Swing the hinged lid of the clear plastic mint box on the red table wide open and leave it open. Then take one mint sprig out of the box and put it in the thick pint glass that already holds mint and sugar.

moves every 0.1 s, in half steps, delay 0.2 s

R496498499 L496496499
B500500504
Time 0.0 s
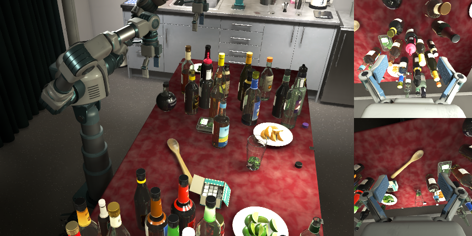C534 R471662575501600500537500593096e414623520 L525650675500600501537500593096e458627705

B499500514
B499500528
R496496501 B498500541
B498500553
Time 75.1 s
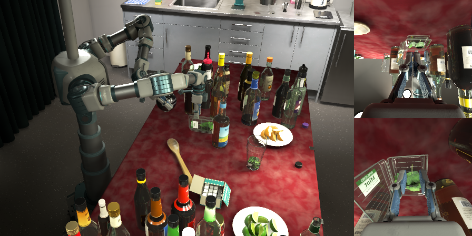C534 R525748620500600500531500595021e481669557 L489735620569570483525500597001e452654697

R499532496500512500500
R498526498500506498497
R498520500
R496518501
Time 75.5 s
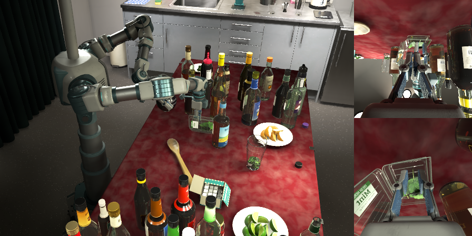C534 R526756620500600500540500592018e482673558 L489735620569570483525500597001e451654697

R498512500
R498506498
R498502498
hold
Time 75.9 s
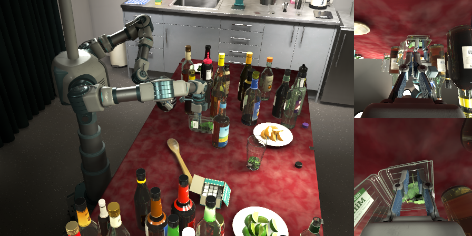C534 R525759620500600500540500592018e482675558 L489735620569570483525500597001e452654697

hold
R498500498498500502482
hold
hold
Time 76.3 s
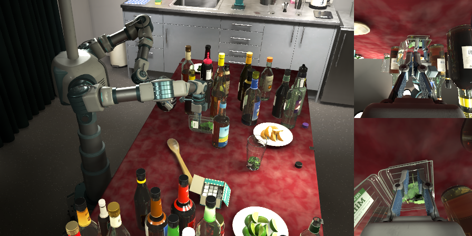C534 R526759620500600500540500592014e482675558 L489735620569570483525500597001e452654697

hold
hold
hold
R498490500502498498500
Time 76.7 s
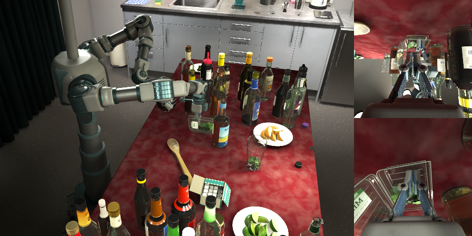C534 R525759620500600500540501592001e482675559 L489735620569570483525500597001e452654697

R496478501
R496460499
R495446497
R493438497e493466497
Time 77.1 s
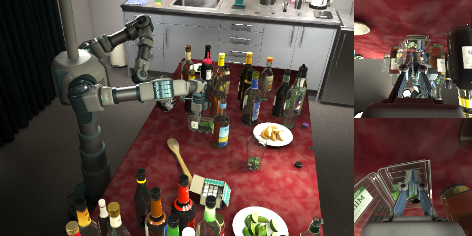C534 R525755620501600500539499592001e482672557 L489735620569570483525500597001e451654697

R491440496
R493460497
hold
hold
